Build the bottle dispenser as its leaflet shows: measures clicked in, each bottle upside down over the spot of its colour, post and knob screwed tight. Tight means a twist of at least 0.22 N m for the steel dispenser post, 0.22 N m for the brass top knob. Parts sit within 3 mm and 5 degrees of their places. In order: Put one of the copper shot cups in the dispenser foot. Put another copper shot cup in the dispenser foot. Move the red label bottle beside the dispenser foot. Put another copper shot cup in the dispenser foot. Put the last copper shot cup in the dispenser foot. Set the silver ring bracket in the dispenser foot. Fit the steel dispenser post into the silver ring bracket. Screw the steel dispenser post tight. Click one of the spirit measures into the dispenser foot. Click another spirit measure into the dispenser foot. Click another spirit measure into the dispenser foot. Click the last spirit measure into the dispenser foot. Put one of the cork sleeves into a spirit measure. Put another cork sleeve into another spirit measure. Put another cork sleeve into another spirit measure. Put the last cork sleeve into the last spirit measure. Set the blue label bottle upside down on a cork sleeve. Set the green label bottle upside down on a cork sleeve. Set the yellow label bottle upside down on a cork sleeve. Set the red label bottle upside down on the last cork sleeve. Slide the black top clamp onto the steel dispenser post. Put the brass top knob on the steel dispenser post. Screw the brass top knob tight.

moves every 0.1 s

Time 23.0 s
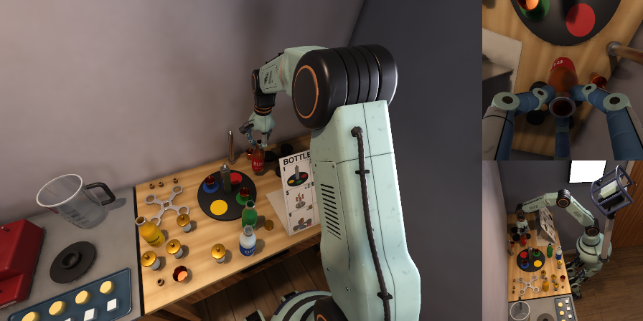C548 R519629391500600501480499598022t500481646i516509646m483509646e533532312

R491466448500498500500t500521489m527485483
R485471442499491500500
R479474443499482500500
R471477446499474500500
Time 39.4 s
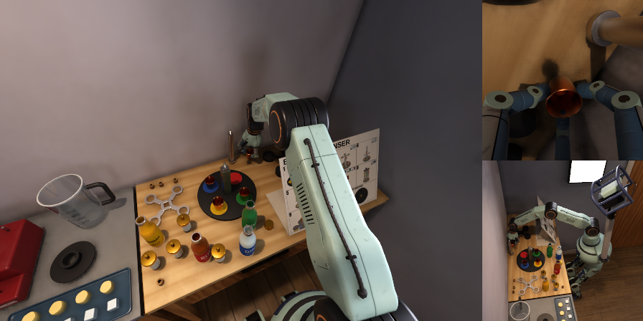C548 R512668419494599515464484592036t500475646i524514646m478513646e529565335

R500478496500494500500
R499471486500481500500t500509497
R498468477500467500500
R496474469500458500500t500510497i489493496m512493495
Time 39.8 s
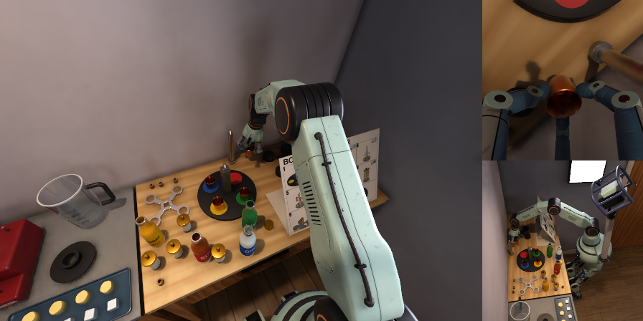C548 R511655412489599512434484574036t500474646i524514646m478513646e531555330

R494481464500454500500t500511496i487492495m514492494
R489485464500452500500t500513495i485491494m515491493
R483486465499450500500i485491493m515490493
R477491467499450500500
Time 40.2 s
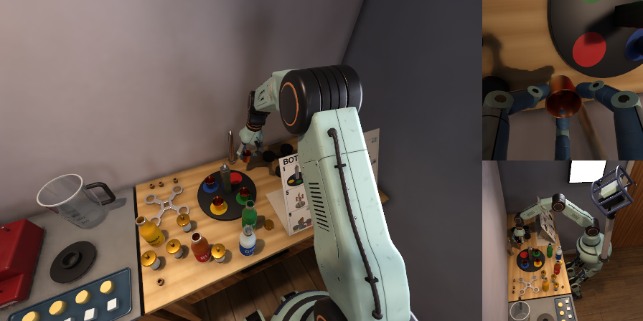C548 R505649396484599502402484511036t500474646i523513646m478513646e531544322

R472500470499451500500
R472515475500455500500
R476527479500462500500
R485527486499477500500
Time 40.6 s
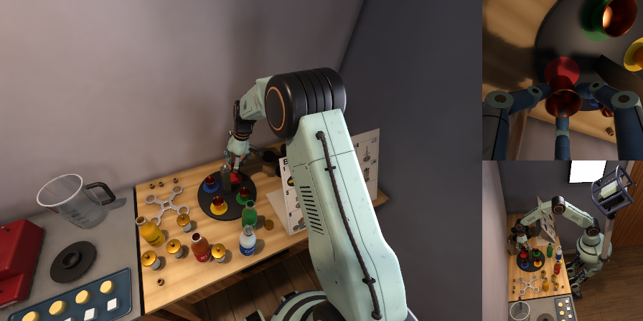C548 R494657385486599493414485452036t500474646i523513646m478512646e525545321

R493521494499491500500
R498511499
hold
hold
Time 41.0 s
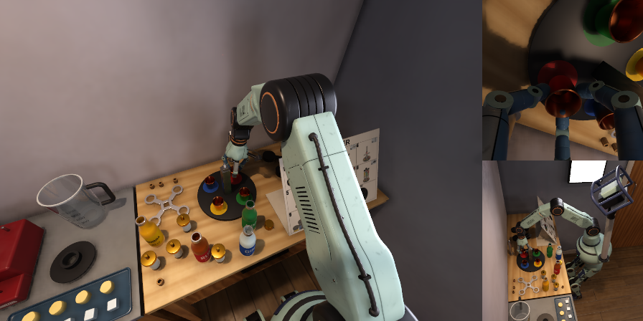C548 R493661385487599492415484449036t500474646i523513646m478512646e523548323

R500506500502500498500
R499512500503500496500
R499512500
R500508500
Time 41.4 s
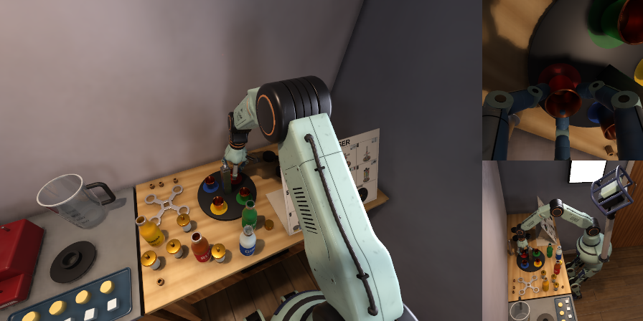C548 R493665385490599494415489449036t500474646i523513646m478512646e522549324

R501505500
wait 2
R500501500t500507498i493495498m508495497
R500500500t500501500i500500501m501500500
R500499500t500498500i502501500m498501500
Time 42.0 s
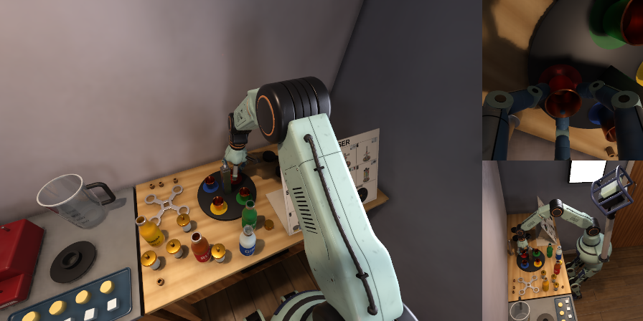C548 R493665385490599494415489449037t500474647i524514646m478513646e521550324

Rt500496500i503502500m496502500
R500499500t500489500i509505500m490506500
R501496500t500489500i509505500
R501484499t500493500i505503500
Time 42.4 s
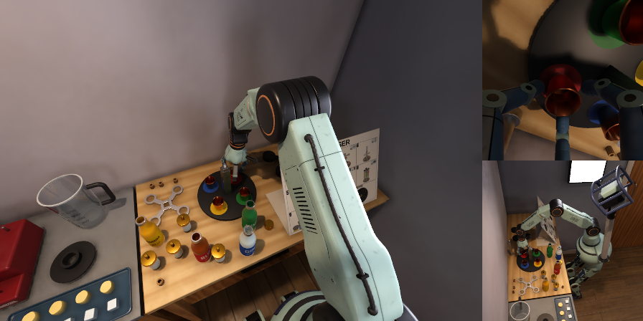C548 R493664385490599494415489449055t500464647i531518646m470517647e521549323

R502469498
R507453494
R511444489
R513446483
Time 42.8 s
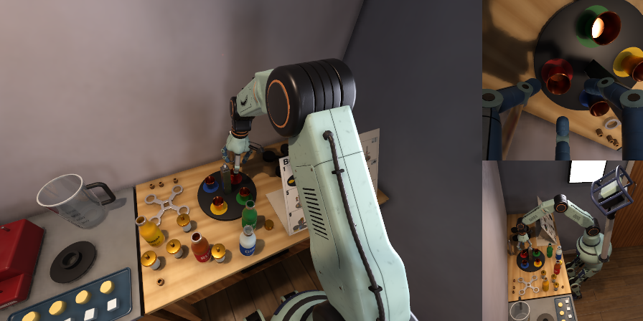C548 R496646382490599495415489449060t500462647i533519646m467519647e525538315

R510452479
R494459477
R475465476499500499500
R457473476500501498500
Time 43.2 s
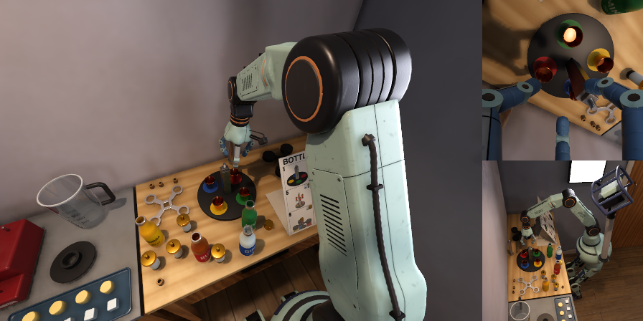C547 R494628373490599495415489449060t500462647i533519646m467519647e527527303

R446478477501502497500
R441483479501503497500
R438487480501503498500
R437493481501503498500
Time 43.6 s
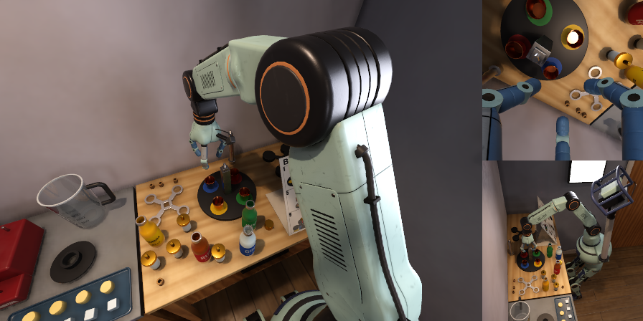C548 R469620363495600498412494452060t500462647i533519646m467519647e518527298

R437497483501503498500
R440504485501503498500
R445513487501503498500
R453528489501503498500
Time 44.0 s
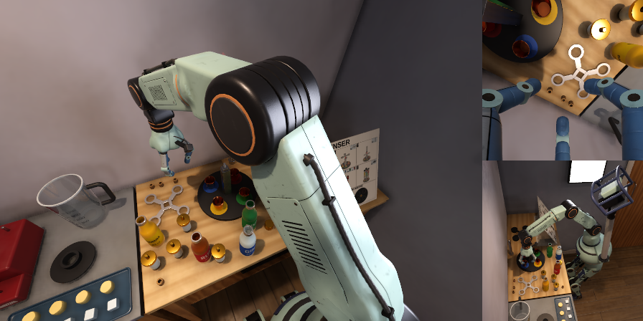C548 R443621357499600499410499456060t500462647i533519646m467519647e504535299

R462543491
R473555494
R482561496501500501500
R490565497
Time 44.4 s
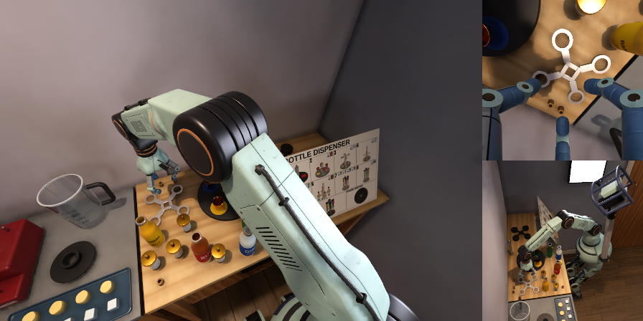C548 R430643354500600500409500458060t500462647i533519646m467519647e492548303

R494563498
R497553500
R499539501
R501521500
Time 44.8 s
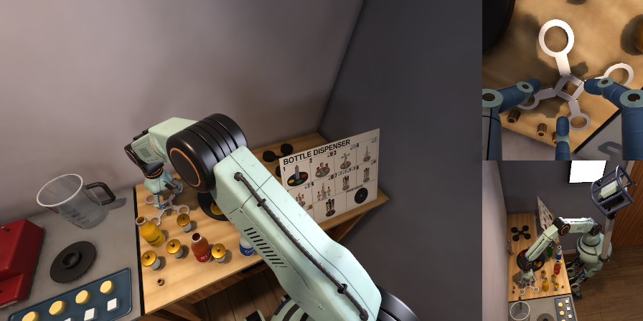C548 R428666354500600500409500458060t500462647i533519646m467519647e486559307

R501507500
hold
hold
R501509501
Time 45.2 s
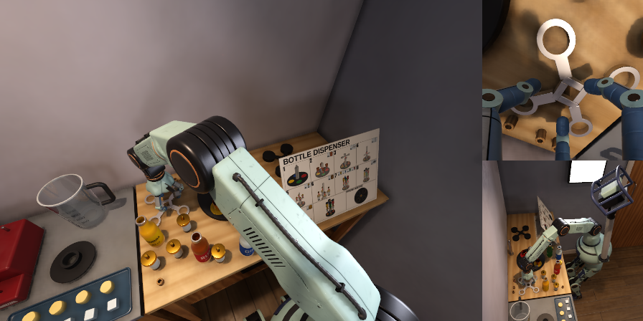C548 R428668354499600501409500458060t500462647i533519646m467519647e486559307

R501517501
R500518501
R500514500
R500507500
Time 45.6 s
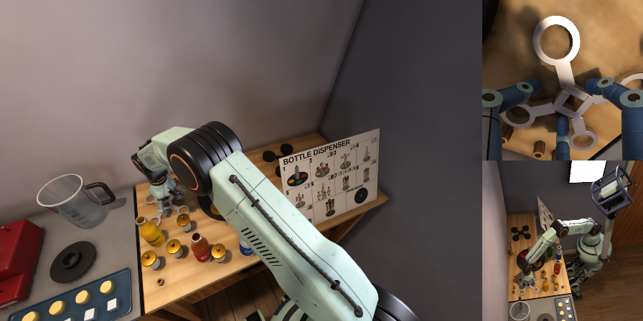C548 R429675354499600500409500458060t500462647i533519646m467519647e485563308

hold
hold
Rt500505500i496498500m504497500
hold
Rt500505500i496498500m504497500
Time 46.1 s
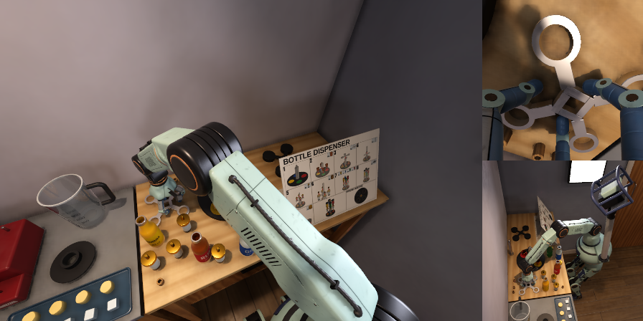C548 R428675354499600501409500458054t500465647i530518646m469517647e484564308

Rt500505500i496498500m505498500
Rt500505500i496498500m505498500
Rt500505500i501500500m501500500
Rt500505500i501500500
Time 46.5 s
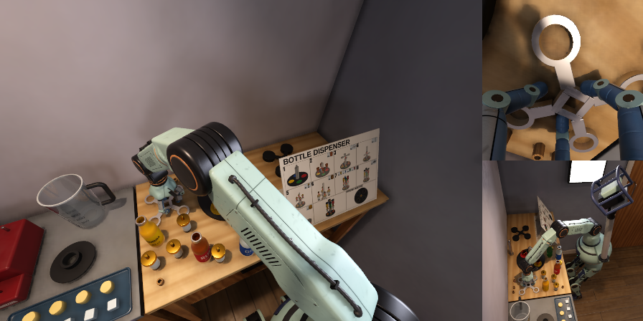C548 R428675354499600501409500458047t500471647i529517647m471516647e484563308

R501501500t500505500
Rt500505500
Rt500505500
Rt500505500
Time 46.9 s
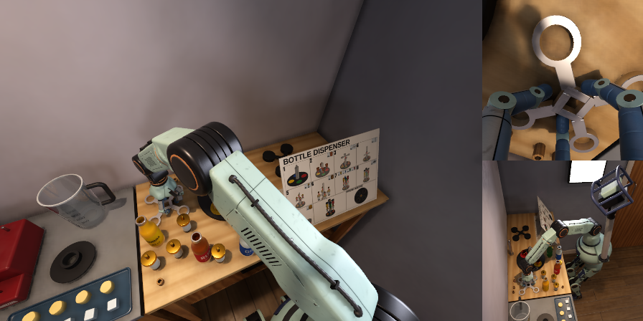C548 R429675354499600501409500458044t500478647i530517647m471517647e484563308

Rt500505500
Rt500505500
Rt500505500
Rt500505500
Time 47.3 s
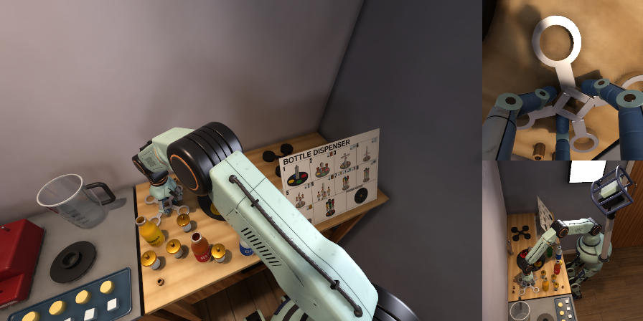C548 R429675354499600501409500458040t500484647i530517647m471517647e484563308

Rt500505500
Rt500505500
Rt500505500
Rt500504498i494497499m506496498
Rt500511493i484491494m517490493
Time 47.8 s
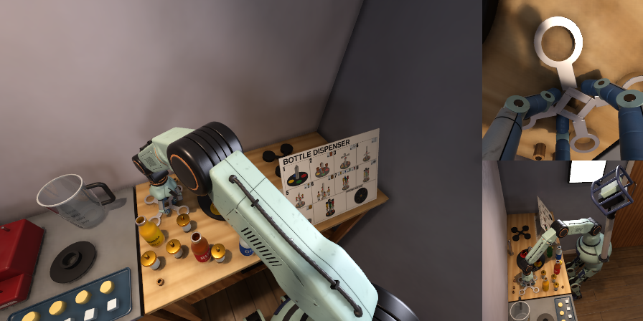C548 R429675354499600501409500458036t500490647i529517647m471517647e484563308

Rt500517488i475486488m527485487
Ri477487489m525487488
Rt500512494i482491493m520490493
Rt500511494m519490492
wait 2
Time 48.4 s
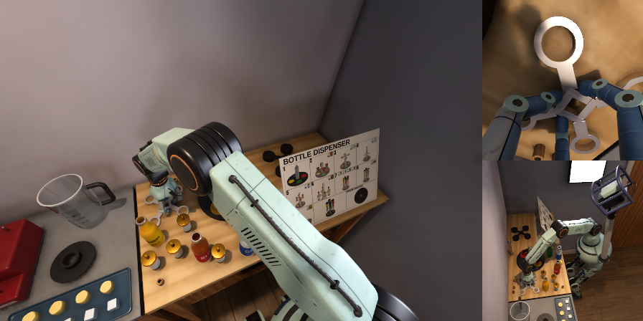C548 R429675354499600501409500458031t500491645i527515646m473515646e484564309

R503488500
R509474501
R518458502500501500500t500512493i480491492m521490491
R526446503500505500500
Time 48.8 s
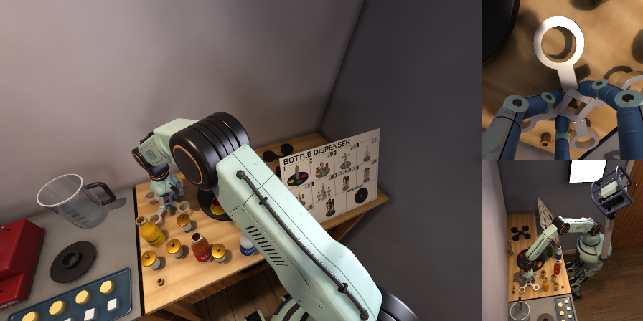C548 R433665354499600501409500458031t500492645i527515646m473515646e489555307

R530441503501517500500t500513492i477489490m524489489
R531441503501530501500t500515491i475487488m527487487
R533442503502541502500t500516491i473487487m528487487
R536443504502548503500t500515491
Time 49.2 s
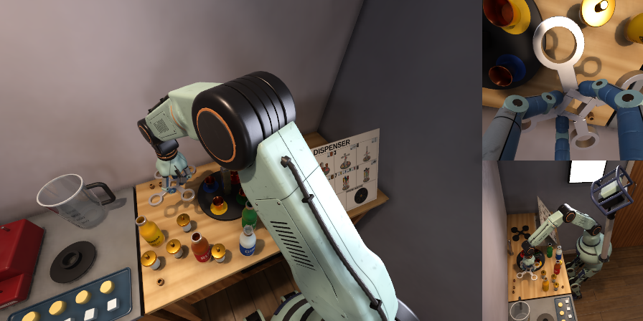C548 R446640356498600504400498498030t500492644i527515646m473515646e503536300

R540449505502550503500
R545454506502550504500
R552466507502550505500
R558480509501548505500
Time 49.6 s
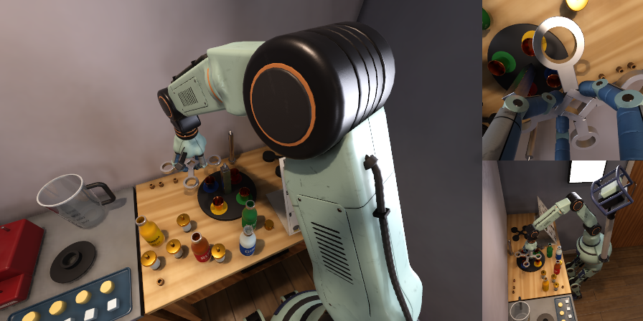C548 R465621358496599510425490566030t500493644i527515646m473515646e519523291

R558498510500539504500
R553512509500528503500
R534516506501514502500
R516513503
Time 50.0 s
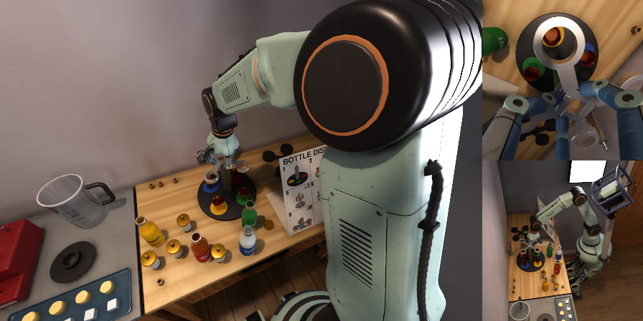C548 R486624362494599513460486591030t500493644i527515646m473515646e527519288

R504507501
R500502500500500499500t500514492i472488486m528487486
hold
hold
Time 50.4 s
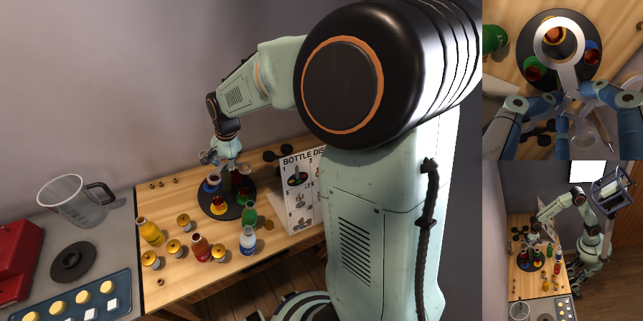C548 R488626362495599513461486591030t500493644i527515646m473515646e527519289

R502507499500501503500
R503515499500501505500
R503513500500501504500
R501507500
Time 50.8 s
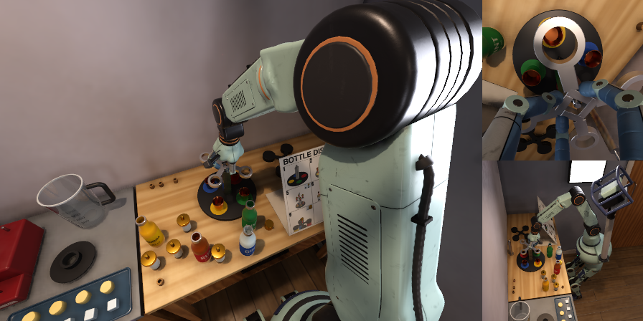C548 R488631362491599513462485591030t500493644i527515646m473515646e528520291

R499504499
R499503499
R499501500
R498500501t500513493m529488486
